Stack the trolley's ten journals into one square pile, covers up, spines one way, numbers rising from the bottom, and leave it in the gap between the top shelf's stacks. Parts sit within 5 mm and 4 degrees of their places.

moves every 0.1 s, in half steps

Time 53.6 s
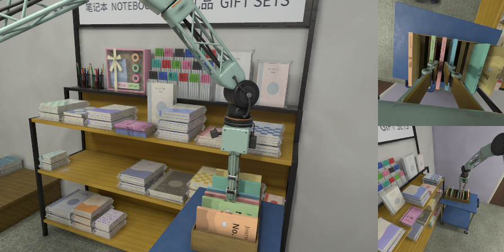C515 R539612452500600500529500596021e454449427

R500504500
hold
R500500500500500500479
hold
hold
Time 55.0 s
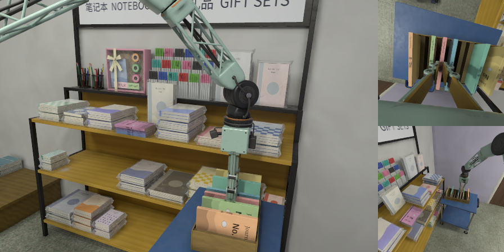C515 R539611451500600500529500596012e454449427

R500438500
R502410499
R500390500
R497382503500498500500
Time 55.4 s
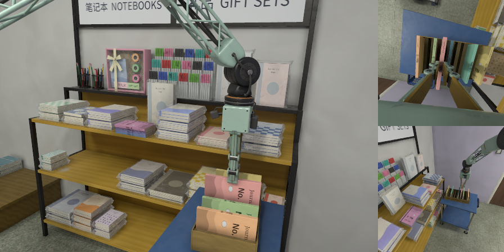C515 R539593451501600500529499596012e448439426

R488384509499492498500
R475390518500484496500
R450412537502468489500
R429436554503454481500
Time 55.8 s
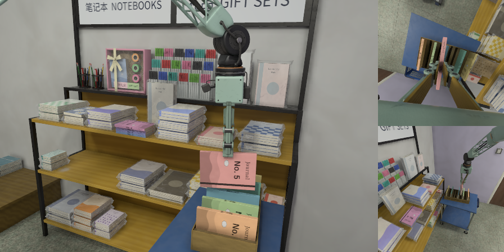C515 R532573457507600502513497599012e436423425

R414460561502448478500
R409472563500444478500
R410482565499444481500
R411482565498444479500
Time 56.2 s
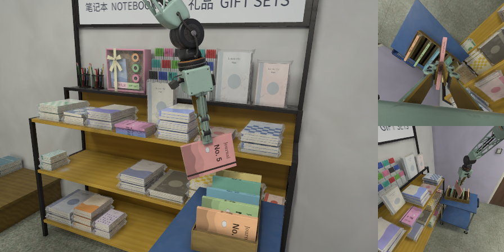C515 R513568470524597509472498596012e416406429

R411480565498444479500
R411480563498444477500
R413482562496444478500
R413484562495444476500
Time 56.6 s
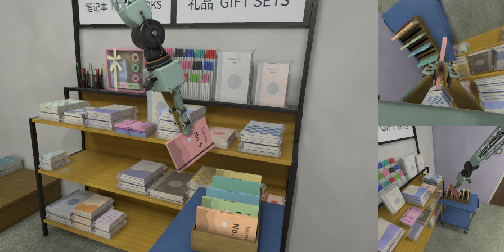C515 R495564483538591519437510577012e401395432

R411484563494444474500
R411484565494446472500
R409486570491446471500
R405490580491448471500
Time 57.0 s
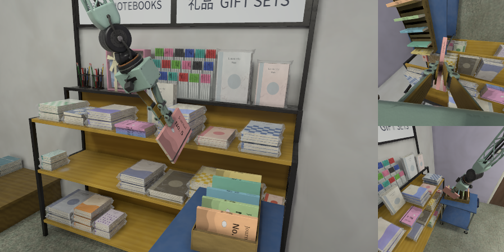C515 R477561496547583531417530548012e389390435

R406492578492446469500
R408494577495446470500
R407498581495444470500
R408502579492446469500
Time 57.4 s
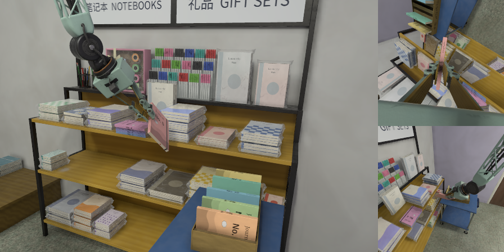C515 R458560511553572544416553514012e381389443

R410504578494446468500
R411506580496446467500
R414512581497448469500
R414514581497450469500
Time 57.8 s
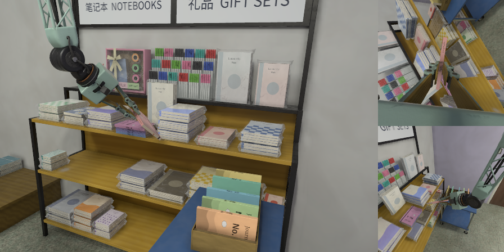C515 R440561528551562560432572483012e379393455

R412516582498452468500
R414518583500452468500
R417524584501454470500
R421528584504456471500
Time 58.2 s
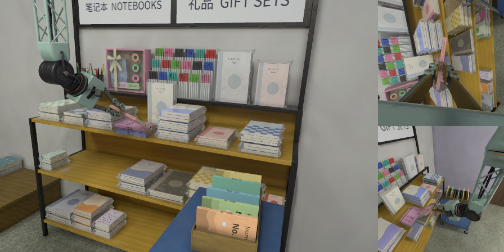C515 R422565544544552573459584464012e378402471

R435532581510462470500
R455538578515470473500
R472542571521476477500
R494544560524486480500
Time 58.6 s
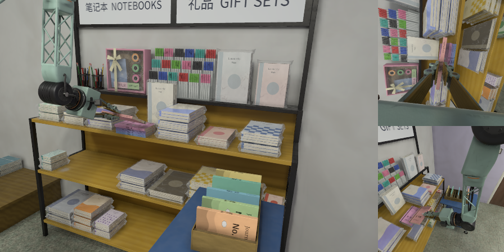C515 R413572559538537585483593467012e384420490

R507542551528490483500
R512542547527494487500
R516542545529496487500
R519546544530498488500
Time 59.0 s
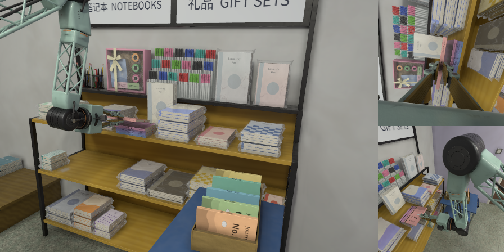C515 R416580568537517591494599484012e394445506

R525546542530498488500
R523540536528498489500
R519532527522500491500
R513522516516500496500
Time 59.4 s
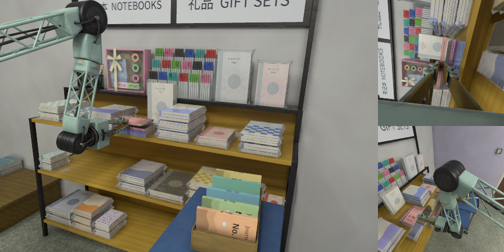C515 R420587575537499593501600501012e401471516

hold
hold
hold
R501508504
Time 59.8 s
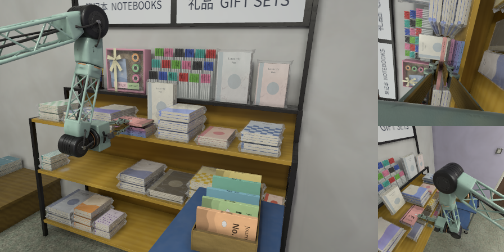C515 R420588576537498593501600502012e402475517

R503514507
R505516513
R507512517
R505508519
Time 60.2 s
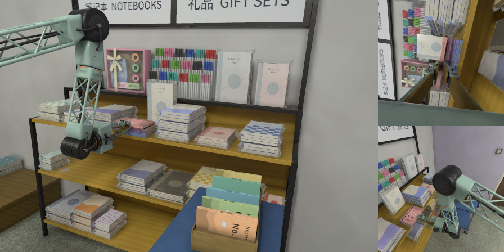C515 R422591579537497593501600503012e402478518

R507504519
R506502515
R504502511500500500510
R502502506500500500508
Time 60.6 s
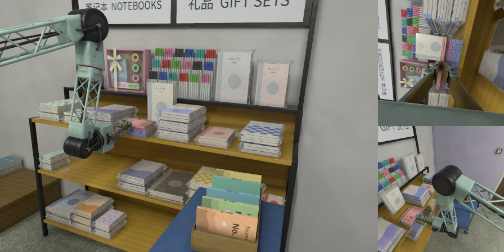C515 R423592581537497593501600503012e401477519

hold
hold
hold
hold
R495502487
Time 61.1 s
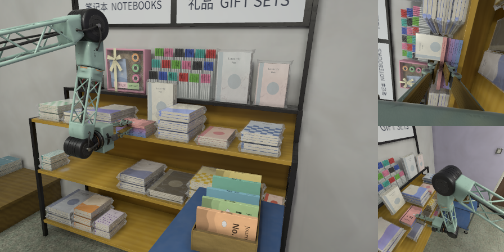C515 R423592581537497593501600503021e401478519

R489502472
R486502452500502500500
R490500435500504504500
R519500422499510520500
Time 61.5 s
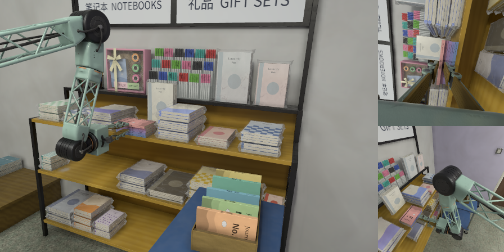C515 R420592570539500592498600501021e403479518

R553496415499516535500
R575498413497520542500
R581498410496524545500
R581498410497526546500
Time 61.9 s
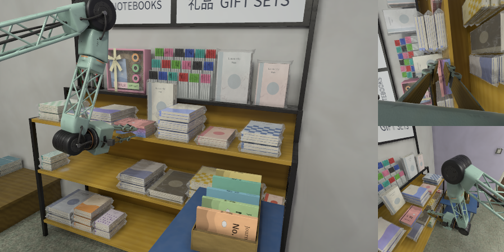C515 R435592553550514586469595503021e412468507

R578498409497530548500
R580500409497532548500
R578500409497534548500
R580500407497536548500
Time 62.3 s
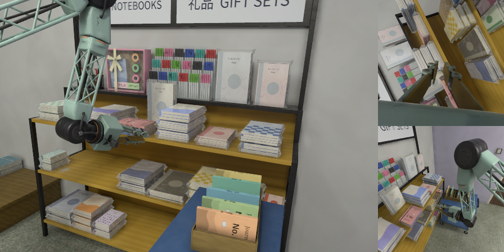C515 R451592534559532574441580513021e418452491

R576502408497536546500
R575502406498538546500
R575502406498540546500
R575502406499542548500
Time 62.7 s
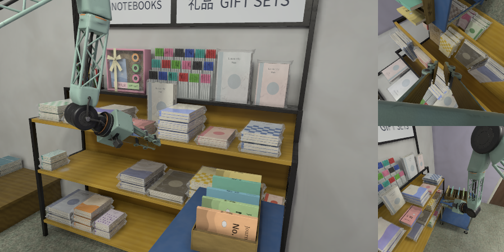C515 R466593515563549560425558532021e421435473

R575502406501544547500
R573504407500544545500
R573504407500546545500
R574502404500548543500
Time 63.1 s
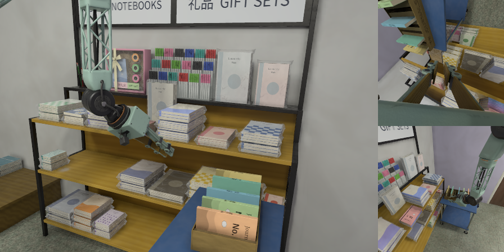C515 R481594496561567543424532557021e420422456

R572504405500548543500
R571506406501548542500
R572506405501550540500
R572506403500552539500
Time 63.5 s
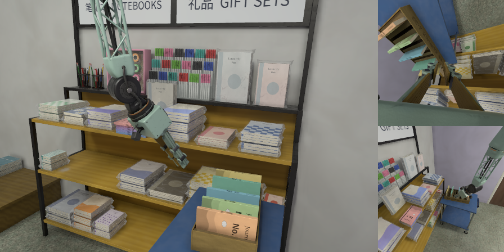C515 R496596477551582527441510580021e421414440

R571506406500550539500
R571506406500550539500
R571510406499550537500
R571510406499550535500
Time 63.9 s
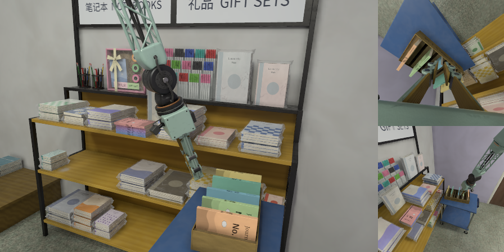C515 R509597459534593513472497596021e426414430

R573512401500550534500
R574512387498552533500
R567514403497552531500
R563512413495548530500
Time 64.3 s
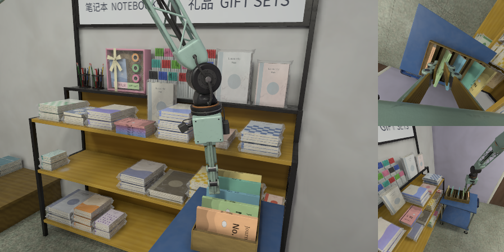C515 R523599438513599505509494599021e438423418

R559512419493542526500
R541510441495530519500
R527508464495520510500
R512506487
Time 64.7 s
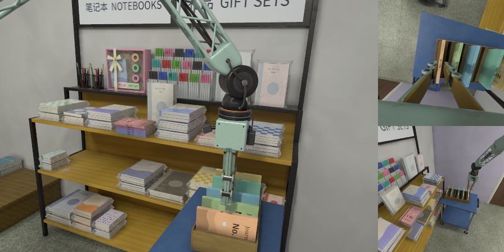C515 R531601427499600501529499596021e448434412

hold
R500500500
hold
hold
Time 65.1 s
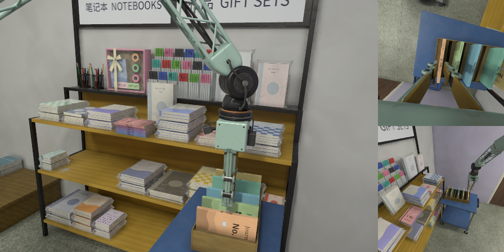C515 R531601427500600500529500596021e448434412

hold
R501508502
R499522503
R498540501
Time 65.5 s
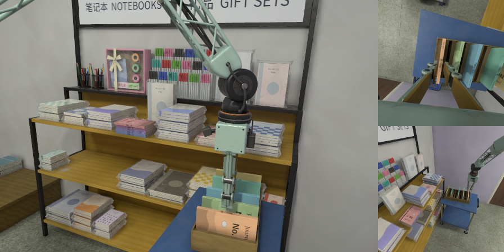C515 R531604427500600500529500596021e449435412

R498552501
R500546500
R500532500500500500500
R500512500
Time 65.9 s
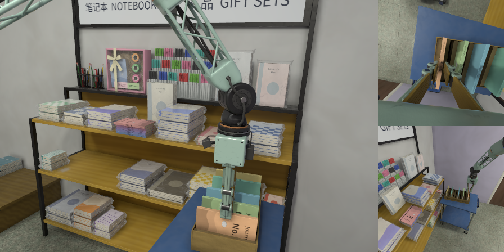C515 R531612427500600500529500596021e453441413

hold
hold
R500498500500500500479
hold
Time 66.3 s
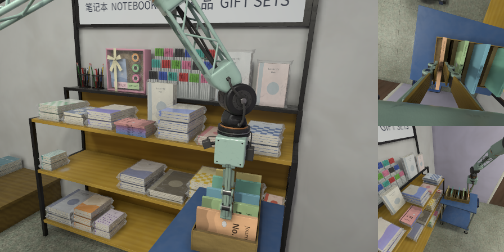C515 R531612427500600500529500596019e453441413

hold
hold
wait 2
R500488500
R500470500
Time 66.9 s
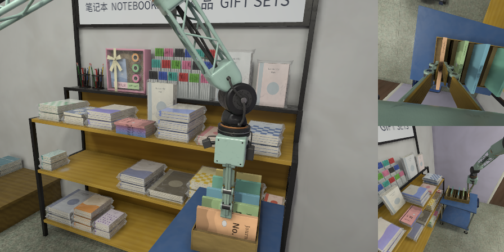C515 R531611427500600500529500596012e453441413

R500440500
R500414500
R500392500
R497384503500500500500
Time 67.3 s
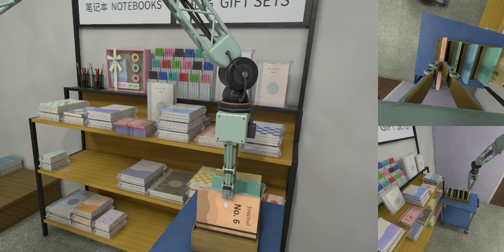C515 R531593427500600500529500596012e446431412

R490386513501494497500
R480392525502486493500
R464410546501474487500
R446430566502464482500
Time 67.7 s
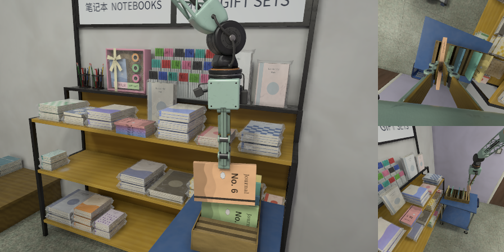C515 R526573434508600502516497599012e432415412

R434452579500458478500
R428464586501454476500
R428474586501452476500
R426476587499452477500
